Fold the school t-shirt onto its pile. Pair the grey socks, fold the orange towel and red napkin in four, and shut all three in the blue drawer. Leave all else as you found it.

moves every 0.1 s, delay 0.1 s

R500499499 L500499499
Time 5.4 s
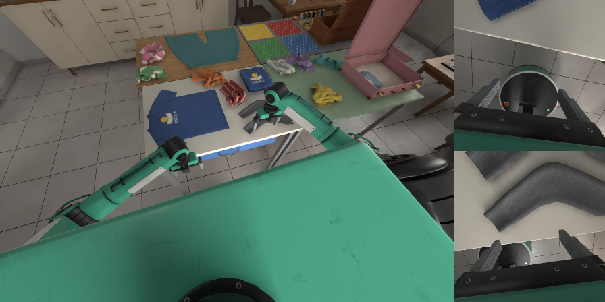C562 R547663369500600500595500531110e613620305 L453675313500600499595501530110e383629253 E482562

R498496499500499500500 L499496499500501500500
R496492499500496500495 L498490499500504500495
R494486500500493500500 L496482500500507500500
R492480500501491500496 L494475501501509500496
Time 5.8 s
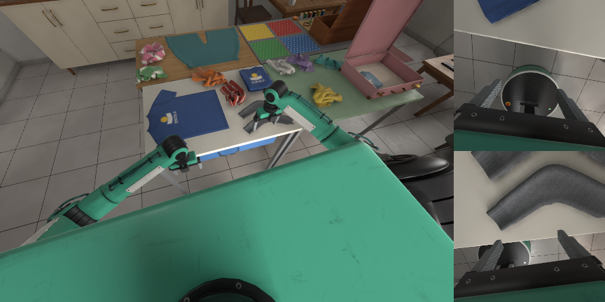C562 R546660370500600499593501536105e613619306 L452670313500600499597501525105e382627255 E482562

R489477500501489500500e497490515 L492471502501511500500
R487477501500486500495e498484520 L490469502500514499495
R485481502500484500500e496485520 L488474503500515500500
R484487503500484500495 L488481505500516500495
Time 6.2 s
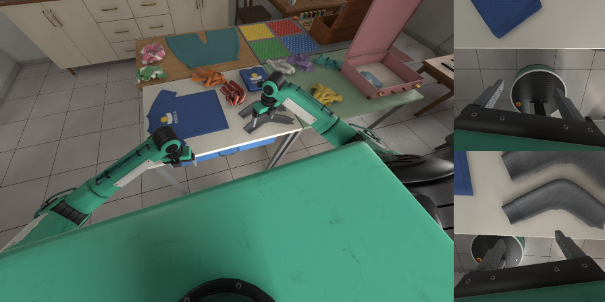C562 R541651371500600500584500555096e612614313 L448658315500600500600500505096e376621258 E482562

R484491502500485500500 L488486506500516500500
R484493502500485500496e489494515 L487488507500516500496
R483493503500484500500e490492516 L486489508500516500500
R483494503500484500495 L485489510500515500495
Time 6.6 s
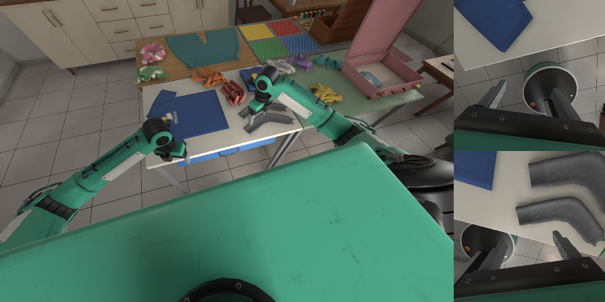C562 R533647372500600500568500573087e608611319 L443653318500600500598500480087e372614260 E482562

R482494503500485500500 L484490511500515500500
R482495503500485500495 L484491512500516500495
R482495503500485500500 L484491512500516500500
R482495503500485500496 L483492513500516500496
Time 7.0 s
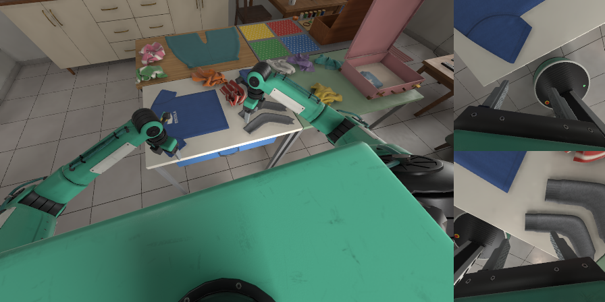C562 R526646374500600500549500587077e602610324 L436649323500600500590499457077e368608262 E482562

R482495504501485500500 L482492515500516501500
R481496504501485500495 L482493515500516501495
R481496504500485500500 L481493517501515500500
R480496504500485500496 L481494518501515500495
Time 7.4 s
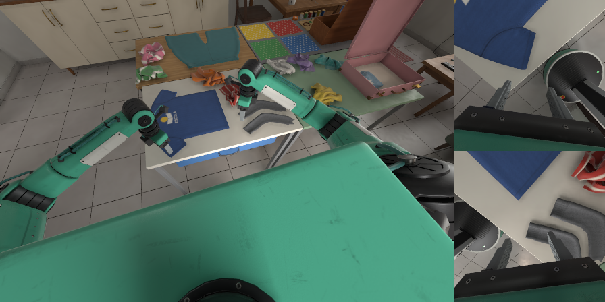C562 R517644376500600500527500596068e595609329 L427646331500600500577500436068e365603263 E482562

R480496505500485500500 L481494519500516500500
R480497505500485500495 L480495520500516500496
R480497506500485500500 L479495521500516500500
R479498505500485501495 L478496522501516500495
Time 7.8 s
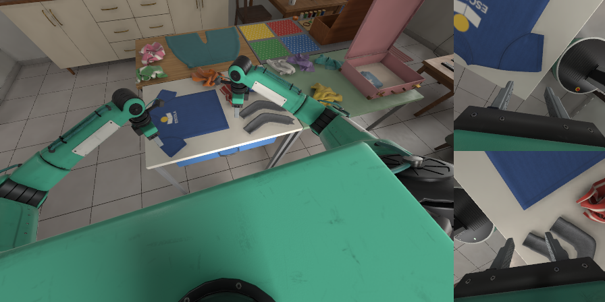C562 R508643379501600500504500600059e588607334 L419644340500600499559499419059e363597266 E482562

R479498505501485501500 L478497523501515500500
R479498505501486500500 L477497524501515501500
R480498505500487500500 L479497522500515501500
R483499505500489500496 L482498520500513500496
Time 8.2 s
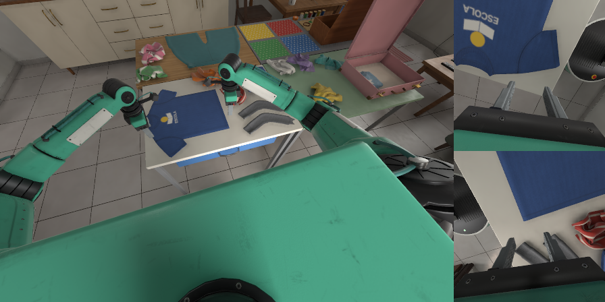C562 R499643381500600500482500598054e580605338 L409643351500600499538500408054e363593270 E482562

R487499503500491500500 L486499516501509500500
R491499502500494500500 L489498511501506500500
R494498501501496500500 L494498505500504500500
L498499501
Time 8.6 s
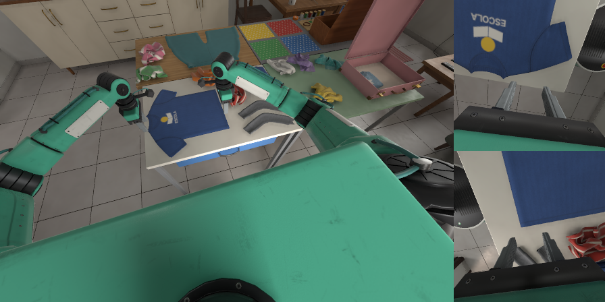C562 R495643383500600500473500596050e576604339 L404643356501600500529499404050e364592271 E482562

R501499499500500501500 L500499500501500501500
hold
L501499499
R500499499
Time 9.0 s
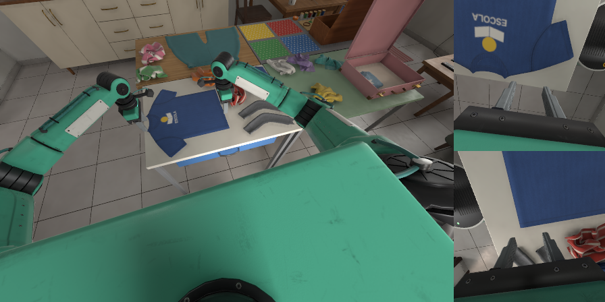C562 R494643383500600500472500596050e576604339 L403643356500600500528500404050e364592272 E482562

hold
R500498498 L501498498
hold
hold
hold
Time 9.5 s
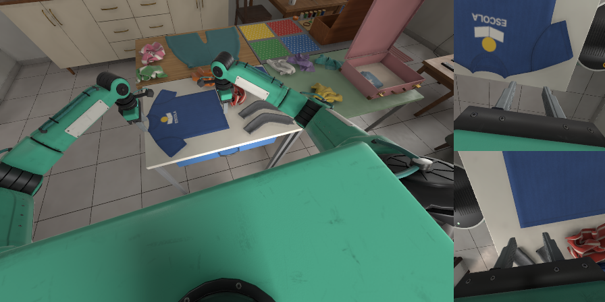C562 R494642382500600500472500596050e576604339 L404643356500600500528500404050e364591272 E482562

B503500500
B511500500
B522500500
B532500500
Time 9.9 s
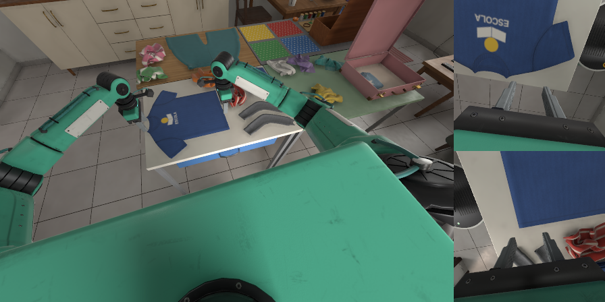C562 R494642383500600500472499596050e575604341 L403642357500600501528501404050e364592273 E482562

B540500500
B545500500
B547500500
B546500499
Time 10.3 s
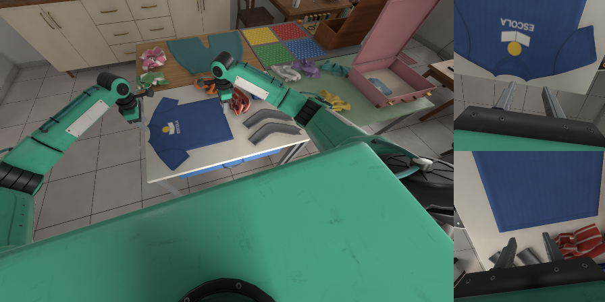C563 R494643383500600500472500596050e576604339 L404643356500600500528500404050e364591271 E482562

B543500499
B537500500
B529500500
B519500500
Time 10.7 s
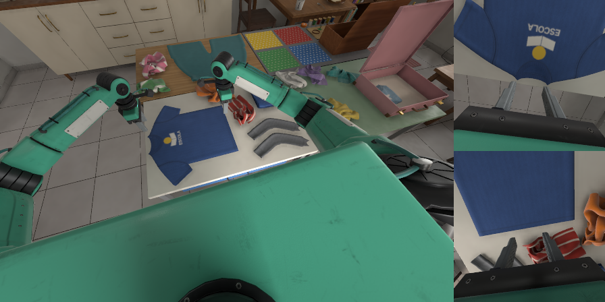C563 R494643382500600500472500596050e576604338 L404643355500600500528500404050e364591270 E482562

B509500500
hold
hold
hold
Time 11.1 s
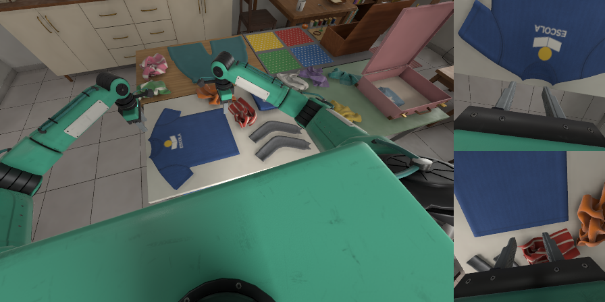C562 R494642382500600500472500596050e576604339 L404642356500600500528500404050e364591271 E482562

L500501501
hold
hold
hold
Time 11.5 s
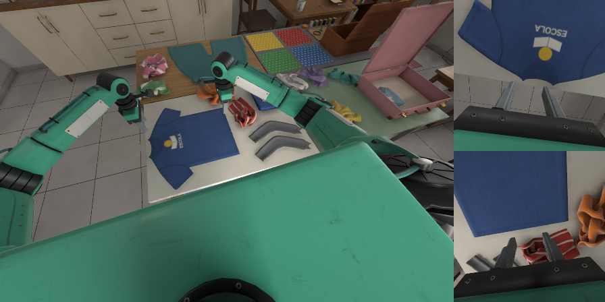C562 R494643382500600500472500596050e576604339 L404643356500600500528500404050e364592271 E482562

R500502501 L500502501
R499506505 L499506505
R499511509 L498511509
R498515512 L497514512
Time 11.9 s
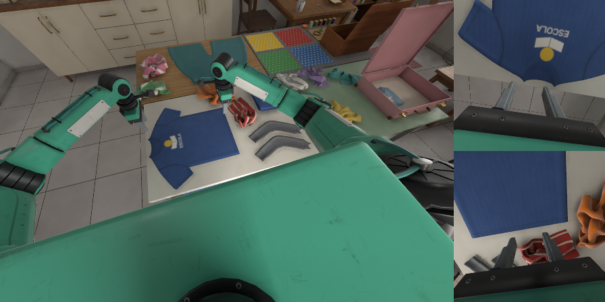C562 R494645385500600500472500596050e574605339 L403646359500600500528500404050e366592273 E482562

R497519514 L497519514
R497523514 L496523515
R498526513 L497525513
R498527511 L497526511
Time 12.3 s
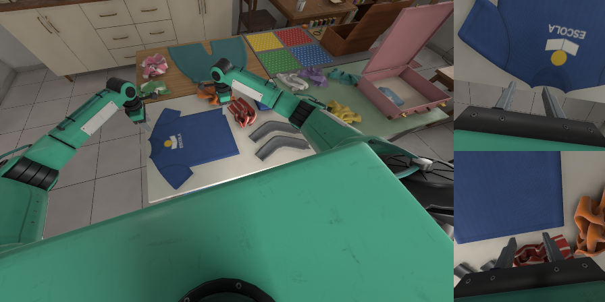C562 R492656391500600500472500596050e570606339 L401656365500600500528500404050e371596277 E482562

R498527509 L497527509
R498528506 L498528506
R499525503 L499525503
R500520502 L500520502
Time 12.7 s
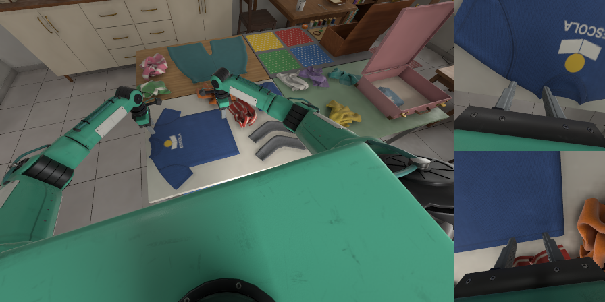C562 R491667394500600500472500596050e566608338 L400667368500600500528500404050e375599279 E482562

R500514501 L500514501
R500510500 L500510500
R500505499 L501505499
hold
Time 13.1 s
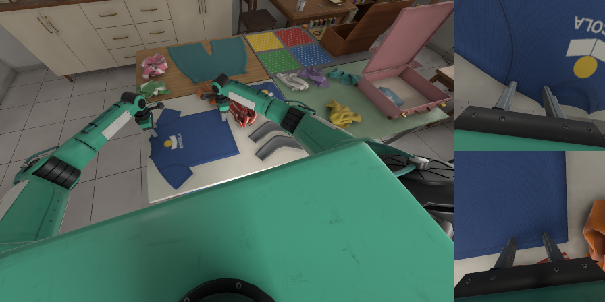C562 R491673395500600500472500596050e564611336 L400673369500600500528500404050e378602279 E482562

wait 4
L500498499
R501498500
hold
hold
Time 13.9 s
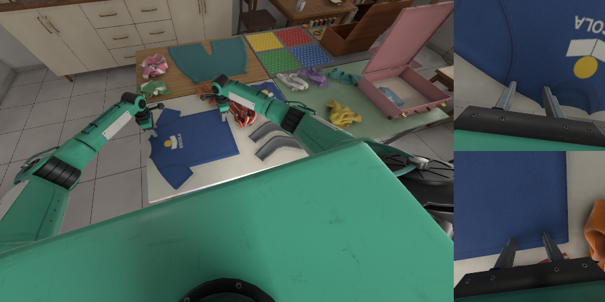C562 R491673395500600500472500596050e564611337 L400673369500600500528500404050e377602279 E482562

hold
R501500499
R500501499 L500501499
R500502499 L500502500
R500502499 L501502499
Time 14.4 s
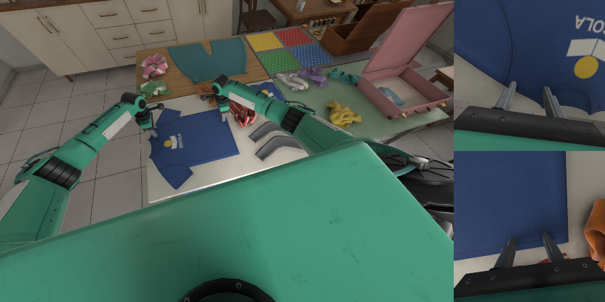C562 R491674395500600500472500596050e564611337 L400674369500600500528500404050e377602279 E482562

R501502499 L501502499
R501502499 L500502499
R501503499 L500502499
R500503499 L500503499
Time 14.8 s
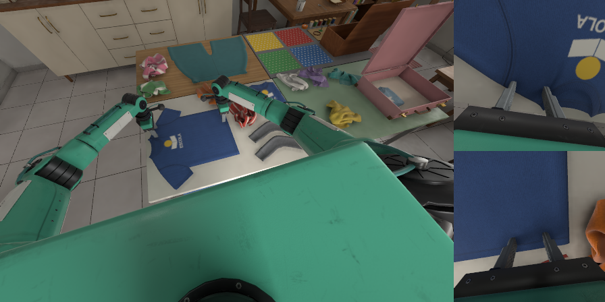C562 R491675396500600500472500596050e564611336 L400675369500600500528500404050e378602280 E482562

hold
L500502499
R501502499500500500491 L500502499500500500491
hold
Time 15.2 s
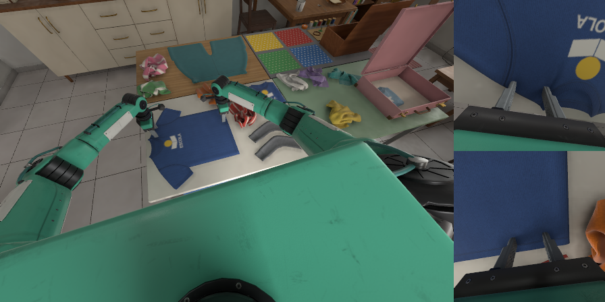C562 R491675396500600500472500596041e564611337 L400675369500600500528500404043e378602280 E482562

hold
R500503499
R500503499500500500495 L500502499500500500495
R501502499
R501502499 L500503499
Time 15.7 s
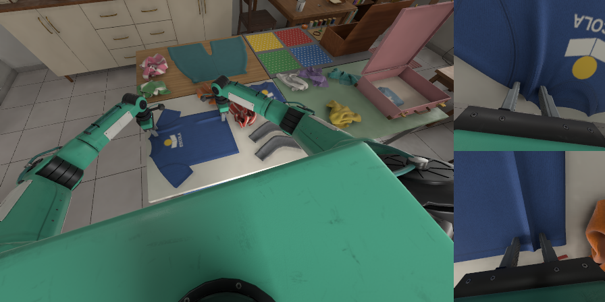C562 R491675396500600500472500596037e563611337 L400675369500600500528500404037e378602280 E482562

hold
R501502499500500500493 L500502499501500501493
hold
R501503499 L499502499500500500500
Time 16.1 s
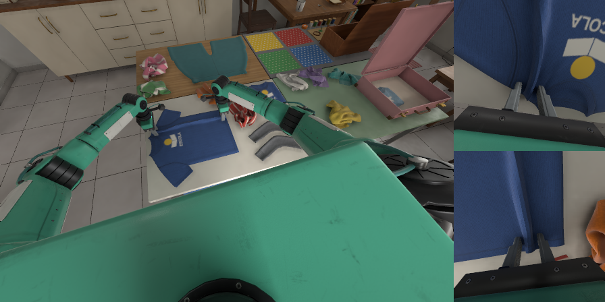C562 R491675396499600500472500596030e564611337 L400675369500600500528501404030e378602280 E482562

hold
R501502499500500500494 L500502499500500500494
hold
hold
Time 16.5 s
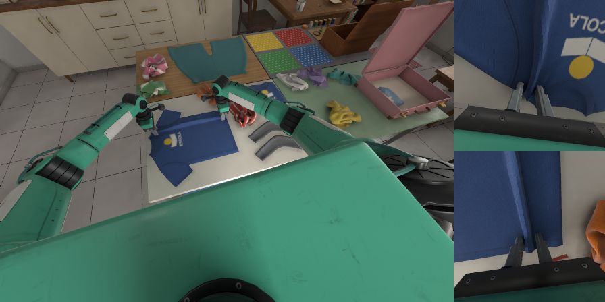C562 R491675396499600500472500596024e564611337 L400675369500600500528500404024e378602280 E482562

hold
R501503499500500500493 L500503499500500500493
hold
hold
R501502499 L499502499
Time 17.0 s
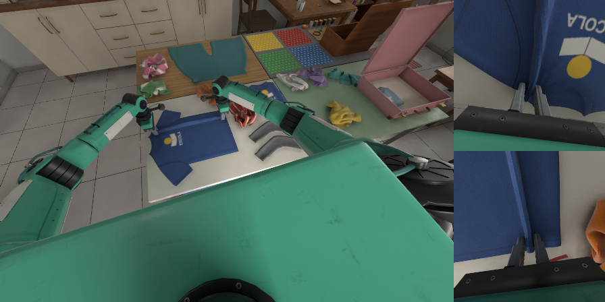C562 R491675396499600500472500596018e564611337 L400675370500600500528500404018e378602280 E482562

R501502499500500499493 L499502499500500500494
hold
R500503499500500500500
hold
R501502499500500500494 L500503498500500501494
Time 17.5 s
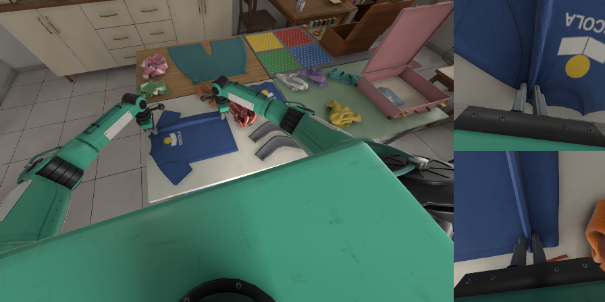C562 R491675396500600500472500596012e563611337 L400675370500600500528500404012e378602280 E482562

R501502499500500500494 L500502498500500501494
hold
L500503499
hold
R501503499 L500502498500500500490
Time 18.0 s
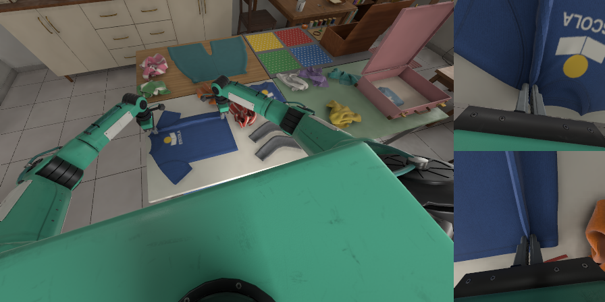C562 R491675396500600500472500596004e564611337 L400675370500600500528500404005e378602280 E482562

hold
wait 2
R501502499 L499503499
hold
hold
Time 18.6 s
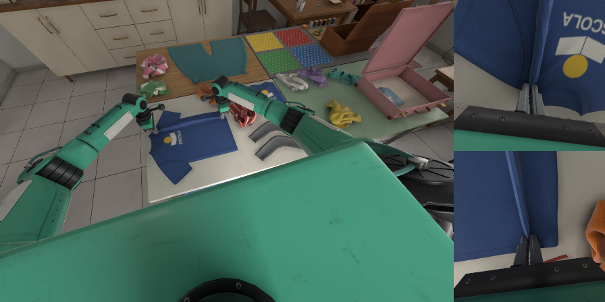C562 R491675396500600500472500596004e563611337 L400675370500600500528500404004e378602280 E482562

L499502498
R501503499
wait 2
R501502499 L500503499
hold
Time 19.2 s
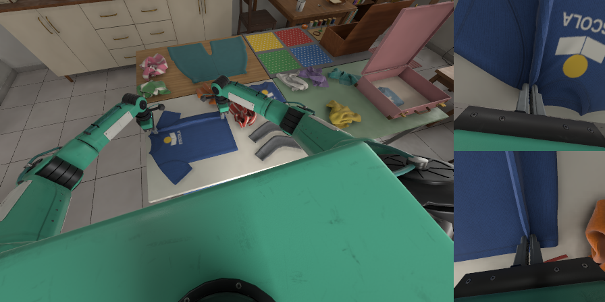C562 R491675396500600500472500596004e563611337 L400675369500600501528501404004e378602280 E482562

hold
hold
R501503499 L499502498
hold
hold
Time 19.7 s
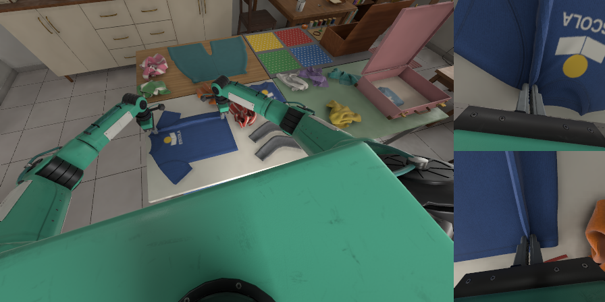C562 R491675396500600500472500596004e563611337 L400675369500600500528500404004e378602280 E482562

R501502499
L500503499
hold
R501503499
hold
L499502499
hold
hold
R501502499
L500503498
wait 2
L499502499
R501503499
hold
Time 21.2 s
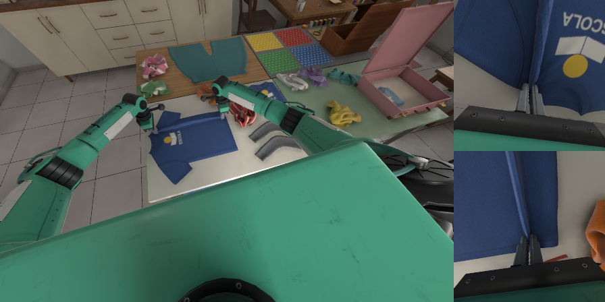C562 R491675396500600500472500596004e563611337 L400675370500600500528500404004e378602280 E482562

L500503499
R501502499
hold
R501503499
L499502498
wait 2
R501502499
